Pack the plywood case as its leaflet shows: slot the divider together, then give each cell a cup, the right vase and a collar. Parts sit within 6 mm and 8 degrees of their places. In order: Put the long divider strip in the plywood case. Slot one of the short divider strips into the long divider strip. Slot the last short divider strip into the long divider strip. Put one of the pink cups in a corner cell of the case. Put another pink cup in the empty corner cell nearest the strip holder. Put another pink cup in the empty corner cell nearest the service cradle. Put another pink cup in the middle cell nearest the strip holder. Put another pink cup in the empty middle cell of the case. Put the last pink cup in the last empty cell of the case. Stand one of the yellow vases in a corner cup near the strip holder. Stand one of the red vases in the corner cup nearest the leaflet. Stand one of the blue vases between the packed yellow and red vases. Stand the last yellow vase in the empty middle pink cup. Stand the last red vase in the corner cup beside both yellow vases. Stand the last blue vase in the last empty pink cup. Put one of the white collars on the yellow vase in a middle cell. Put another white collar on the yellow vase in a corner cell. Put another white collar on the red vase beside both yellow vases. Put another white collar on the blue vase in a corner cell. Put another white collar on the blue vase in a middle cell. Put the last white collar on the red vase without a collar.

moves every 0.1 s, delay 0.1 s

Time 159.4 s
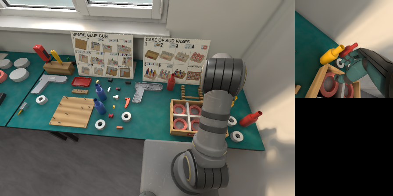C557 R604654356500600498596500472039t513515604i518565605m504567605e546562307 E504557

R511487549501477500500m500499500
R512487549501478500500
R511487550501478500500
R512487550501477500500
R512487549501477500500
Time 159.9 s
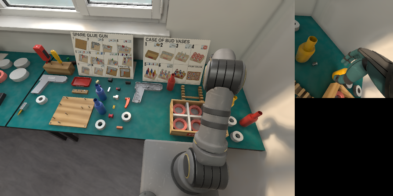C557 R609648377500600499600500505040t513513604i518565605m504566605e552568311 E504557

R512487549501477500500
R511487547501478500500
R510488544501480500500
R508491535501484501500
R505495521501490501500
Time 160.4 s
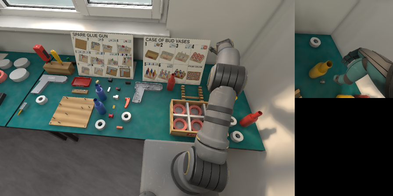C557 R613643397501600499593500537040t513513604i518565605m504566605e560578316 E504557

R503498509
hold
R501499500501500500500
hold
hold
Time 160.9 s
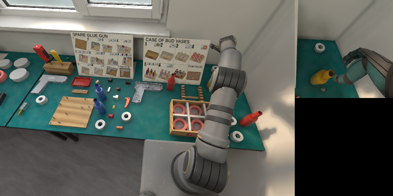C557 R614642401500600500591500542040t513513604i518565605m504566605e561579317 E504557

R500512500
R500524500
R500529500
R500525500
R500521500
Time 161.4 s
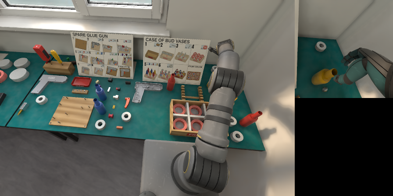C557 R614649401500600500591500542040t513513604i518565605m504566605e561582318 E504557

R500521500
R500524500
R500525500
R500518500
R500509500
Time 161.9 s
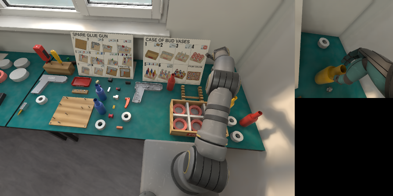C557 R614659401500600500591500542040t513513604i518565605m504566605e561587320 E504557

hold
Rt500503500i500497500m500498500
Rt500505500i500495500m500495500
hold
Rt500504500i500496500m500495500
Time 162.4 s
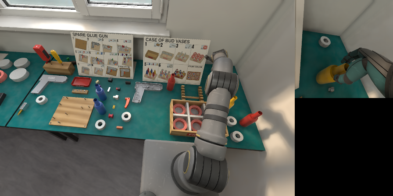C557 R614661401500600500591500542034t513516604i518562605m504563605e561587320 E504557

Rt500503500i500496500m500496500
Rt500503500i500496500m500496500
Rt500503500i500496500m500496500
Rt500504500i500496500m500496500
Rt500504500i500496500m500496500
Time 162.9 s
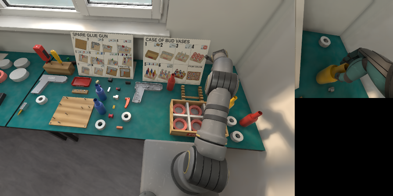C557 R614661401500600500591500542024t513520604i518556605m504557605e561587320 E504557

Rt500504500i500496500m500496500
Rt500499500i500499500m500495500
Rt500503500i500498500m499500500
Rt501510498i500495499m500499499
Rt501517495i500491497m500498498
Rt501517495i500490496m500496498
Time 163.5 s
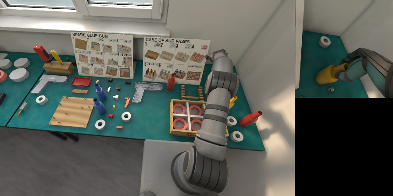C557 R614661401500600500591500542018t513523605i518553606m503554605e561587320 E504557

Rt501512497i499492498m500495499
Ri499492498
hold
Rt501511497
hold
R500498499
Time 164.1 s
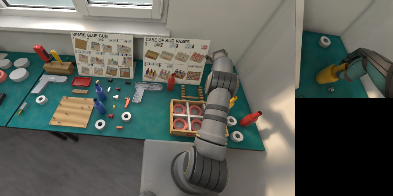C557 R614661401500600500591500542017t513523604i518553605m503553605e561587320 E504557

R500486499
R500472500
R500454500t501512497
R500445497
R496449481500501500500t501514496i499490497m501495498e496460479
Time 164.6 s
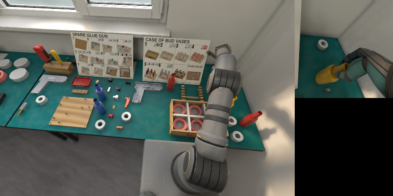C557 R614648401500600500591500542017t513523604i518553606m503553606e561581317 E504557

R491462462500503500500t501516495i499489496m501494497
R487476444
R484485435499503500500
R482490431499503500500t501517495
R481492431499503500500
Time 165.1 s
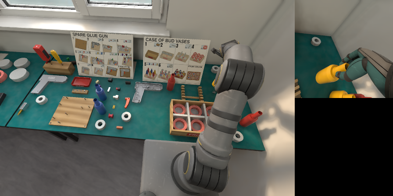C557 R609637379501600500592499539017t513523604i518552605m504553605e554559302 E504557

R481492431499503501500
R480492432499503501500
R480493432499504501500
R480497435
R485513452499503500500
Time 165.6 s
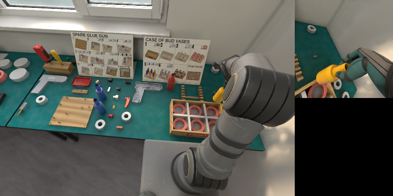C557 R601634350500600501594499535017t513523604i518552605m504553605e547546278 E504557

R491529473
R497539490499502500500
R499538498
R500525499
hold
